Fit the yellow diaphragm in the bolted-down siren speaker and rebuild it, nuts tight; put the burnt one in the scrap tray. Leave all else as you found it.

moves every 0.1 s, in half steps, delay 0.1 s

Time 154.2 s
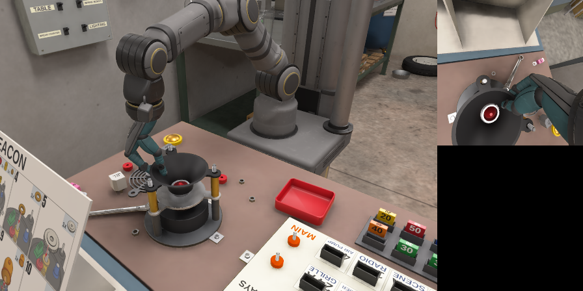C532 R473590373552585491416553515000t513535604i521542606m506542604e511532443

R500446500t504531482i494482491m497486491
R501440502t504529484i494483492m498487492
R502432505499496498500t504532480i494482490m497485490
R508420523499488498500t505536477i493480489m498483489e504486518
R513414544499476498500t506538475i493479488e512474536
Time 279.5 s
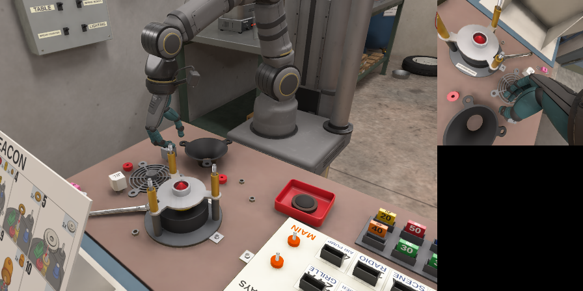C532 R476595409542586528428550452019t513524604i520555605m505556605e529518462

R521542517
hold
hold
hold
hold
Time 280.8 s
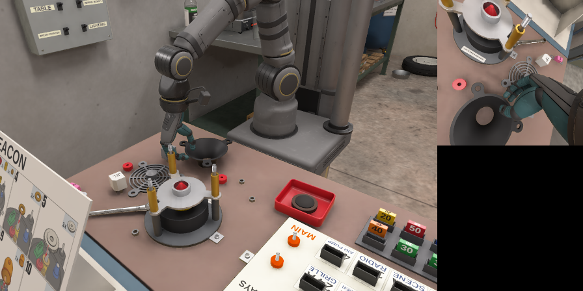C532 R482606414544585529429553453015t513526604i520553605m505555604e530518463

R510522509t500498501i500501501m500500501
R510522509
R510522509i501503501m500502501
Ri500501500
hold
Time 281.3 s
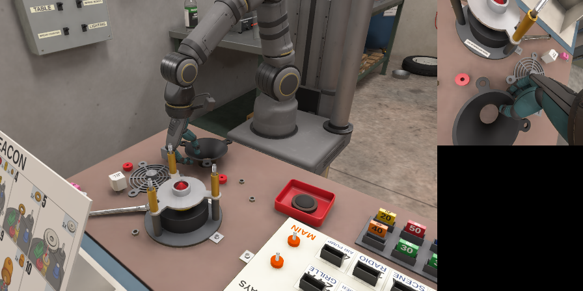C532 R484610416544585529429553453016t513525604i520554606m505554605e530518463

hold
R500500500
R500500500
hold
Rt500504500i500496500m500497500
Rt500506500i500494500m500495500
hold
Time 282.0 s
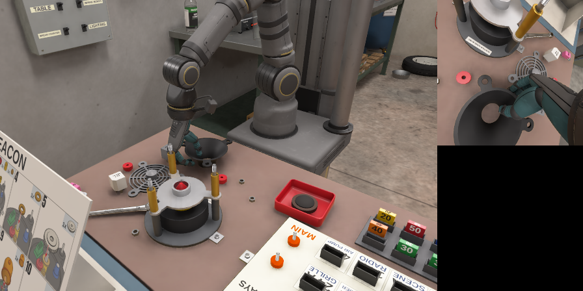C532 R485611416544585529429553453015t513526605i520553606m505554605e530518463

Rt500506500i500494500m500495500
Rt500505500i500494500m500495500
Rt500505500i500494500m500495500
Rt500505500i500495500m500495500
Rt500502500i500497499m500499500
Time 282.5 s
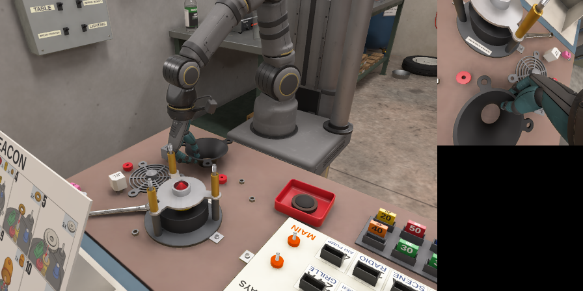C532 R485611416544585529429553453000t513533605i520545606m505546605e530518463

Rt502516493i497491496m499494496
Rt504531482i496485492m499488492
Rt507540472i494481489m498483489
Rm499486491
Rt507537475i496479488m500485490
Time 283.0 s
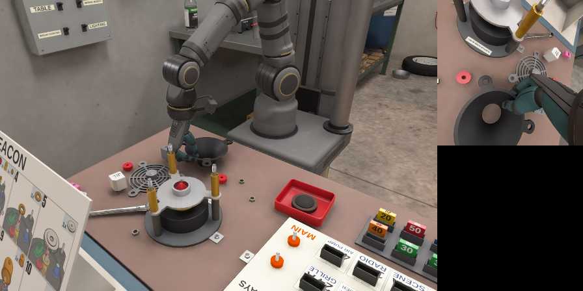C532 R485611416544585529429553453000t512536604i519543606m504543604e530518463

R500496500m499484489
R500482500
R499464498
R497438497
R495414493500502500500
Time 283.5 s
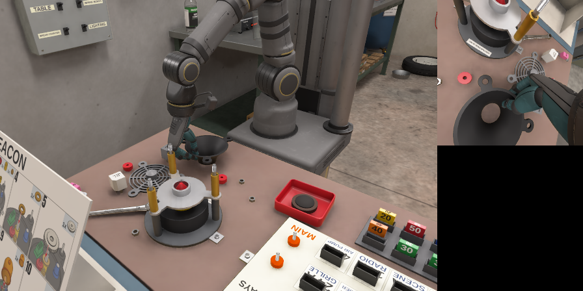C532 R485608416544585529429553453000t513536604i520543605m505543604e531518464

R494392485500506500500
R491378475500512500500
R487374460502522499500
R482378445502530499500
R477394429502538499500
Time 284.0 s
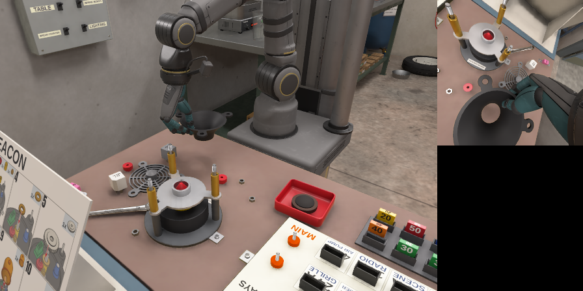C532 R484587411546585526426553458000t513536604i520543605m505543604e536517466

R477410418500542500500
R474430413500546500500
R473446409499548498500
R472458407499548498500
R471468406500550500500
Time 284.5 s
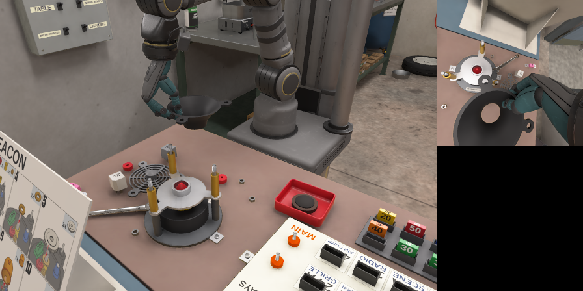C532 R479571395552585512417553482000t513536604i520543605m505543604e527520459

R471480406500550500500e439548431
R473498409500548500500e444554428
R476528421498542501500
R481558436498534501500
R487568460498522501500
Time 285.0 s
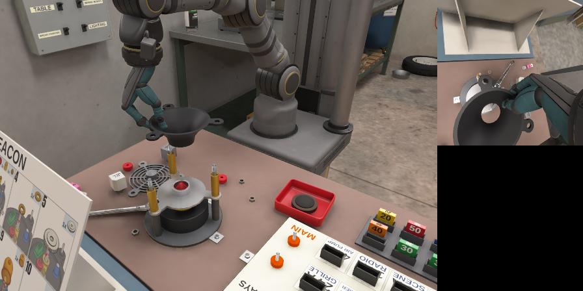C532 R474570377553585495416553508000t513536604i520543605m505543604e516529445

R493562479
R497540493
R499524498500502500500
hold
hold
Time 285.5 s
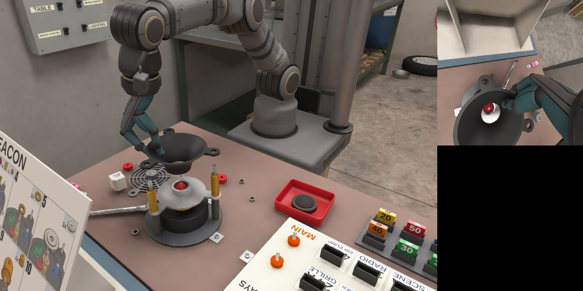C532 R473580373552585491416553514000t513536604i520543605m505543604e514531442

hold
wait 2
R498506501
R500514500499498498500
R500522500
R499524498501498497500
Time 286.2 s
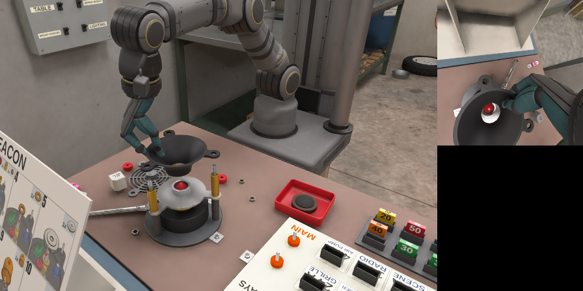C532 R473581373552585491416553514000t513536604i520543605m505543604e514531442

R497524499
R498522501
R498522501
R500520500
R500514500
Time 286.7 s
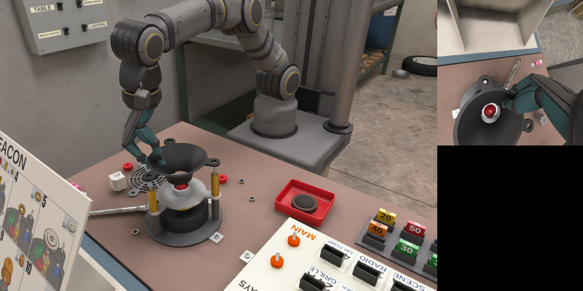C532 R473586372553584492417554514000t513536604i520543605m505543604e513532441

hold
R498502501
hold
hold
R500510500
R500518500
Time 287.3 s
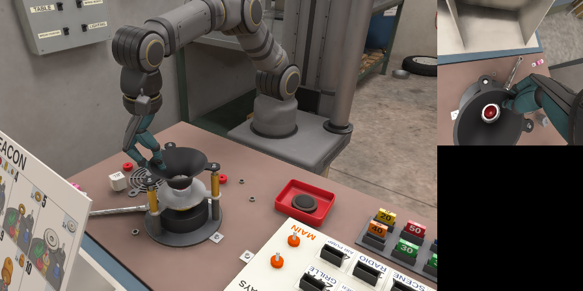C532 R473588372553584492417554514000t513536604i520543605m505543604e513532441

R501522502
R499520503
R498514501
hold
hold
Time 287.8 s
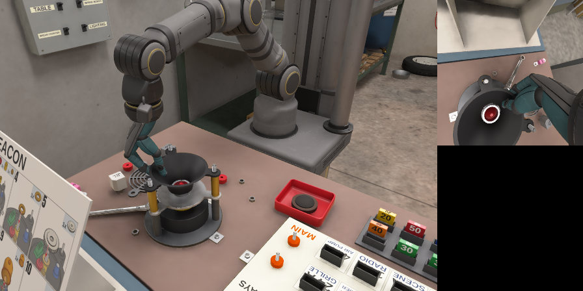C532 R473591372553584492417554514000t513536604i520543605m505543604e513532441

hold
Rt502520490i497489495m499492495
Rt500501500i500499500m500499500
Rt500499500i500501500m500501500
Rt500499500i500502500m501502500
Rt500499499i500503500m501502500
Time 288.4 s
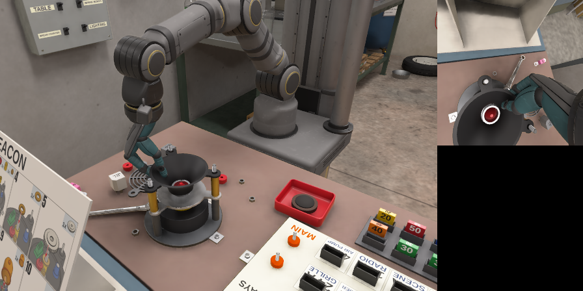C532 R473591372553584492417554514000t512534605i520544606m504544604e513532441

Rt500499499i500503500m500503500
Rt500492500i500509500m500509501
Rt500489500i500509500m500509501
Rt500492500
hold
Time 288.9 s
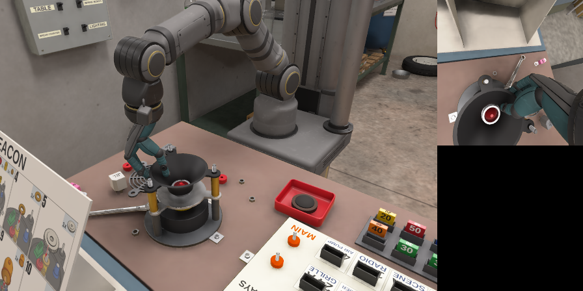C532 R473592372553584492417554514011t512527604i520551606m505552604e513532441

hold
hold
Rt500500501
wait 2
R488482503t500495500i500506500m500506501
R478466505t500491500i500509500m500509501
R465448509500498500500m500509500
R459442512498492501500
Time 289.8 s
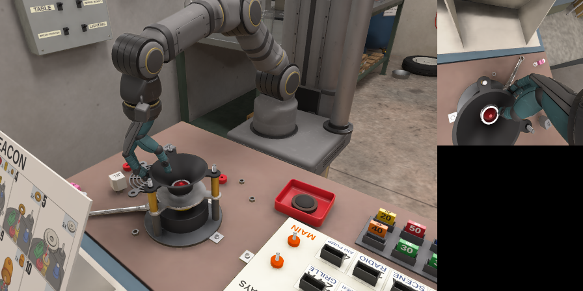C532 R472590373553584492417554514026t512520605i520559606m505559606e512533441

R458452523494480507500
R462466532493468514500
R471488539490460517500
R481504541489456520500
R488518542489454520500
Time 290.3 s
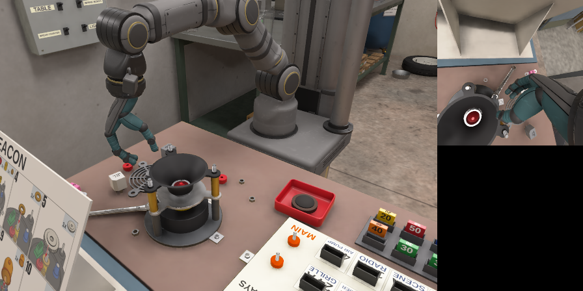C532 R465582377550587496413550500037t512515605i520564606m505564605e511531444

R493526543488452523500
R494532542488452523500
R497534543488452523500
R497534543490452522500
R497534543490452522500
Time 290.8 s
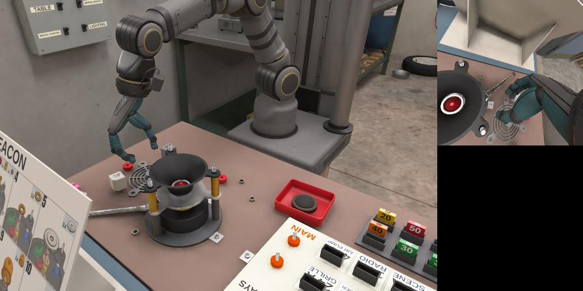C532 R462587385536593503412535469037t512515605i520564606m505564605e518524454

R497534543490452522500
R497534543489452520500
R497534543489452520500
R497536543487452521500
R497538543488452523500
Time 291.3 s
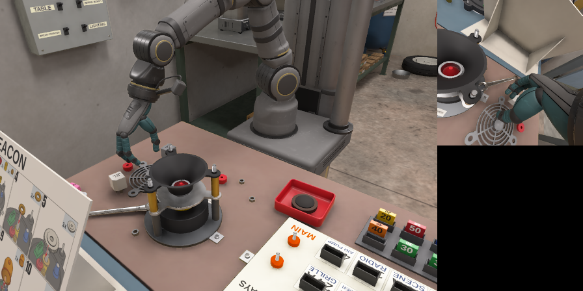C532 R461594394521598506423520439037t512515605i520564606m505564605e523520462

R495538544488452523500
R495542544490452522500
R495546544490454522500
R498548534492464517500
R497546523494474511500
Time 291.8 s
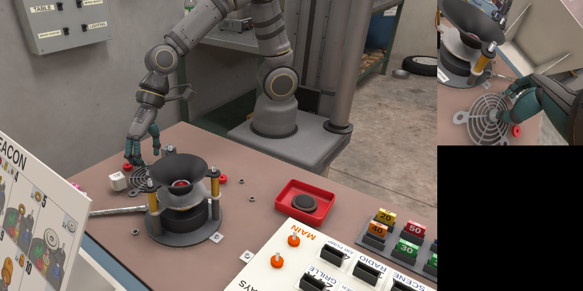C532 R461602402506600502445505417037t512515605i520564606m505564605e525519467

R499534512
R498520505
R499510503
hold
hold
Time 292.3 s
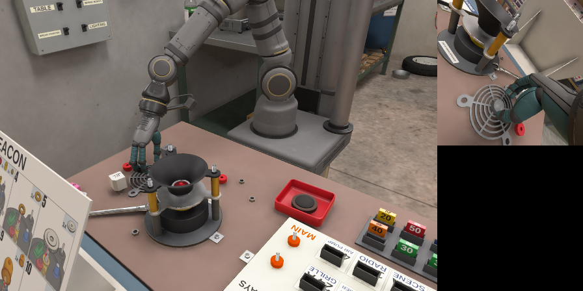C532 R460608405501600500455500411037t512515605i520564606m505564605e522519469

hold
hold
R500510500
R500522500501500502500
R500530500
R498530501
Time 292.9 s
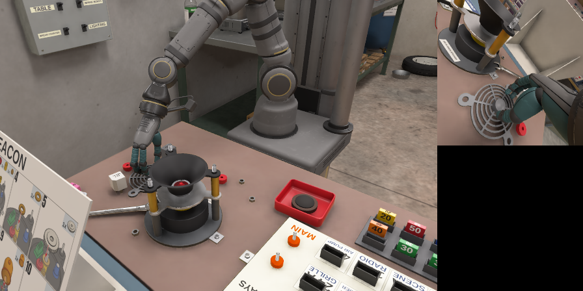C532 R460609405500600500455500411037t512515605i520564606m505564605e521520469

R498522501
hold
R500506500
hold
hold
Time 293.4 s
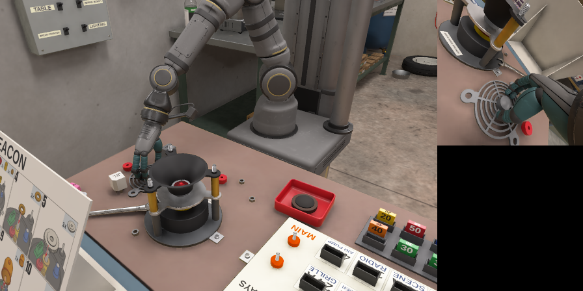C532 R460613405500600500455500411037t512515605i520564606m505564605e519521469

hold
Rt500504500i500496500m500498500
Rt500506500i500494500m500495500
Rt500506500i500494500
Rt500506499i500493499m500495500
Rt500505500i500493500m500495500
